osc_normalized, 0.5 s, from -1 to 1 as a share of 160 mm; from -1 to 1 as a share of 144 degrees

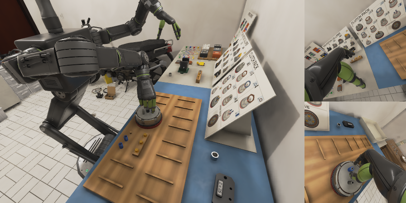R 478 -93 98, 1 0 -100, 45 -89 0, 16, tips 15 25 124, 15 69 126, 7 43 71, -10 41 63, -22 39 58. L 496 293 317, 0 0 -100, -100 0 0, 96, tips 15 12 123, 21 -106 124, 4 -106 125, -13 -107 122, -28 -104 102. Base. Camera 624 -566 505, -23 77 -60, 97 24 -7

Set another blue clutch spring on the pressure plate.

[-0.249, -0.399, 0.112, -0.001, -0.001, 0.060, 0.66, 0.000, 0.000, 0.000, 0.000, 0.000, 0.000, -0.004, -0.002, 0.019, 0.000, -0.006, 0.012, 0.004, -0.001, 0.007, -0.001, 0.000, 0.000, 0.000, 0.000, 0.000, -1.00, 0.000, 0.000, 0.000, 0.000, 0.000, 0.000, 0.000, 0.000, 0.000, 0.000, 0.000, 0.000, 0.000, 0.000, 0.000, 0.000, 0.000, 0.000]
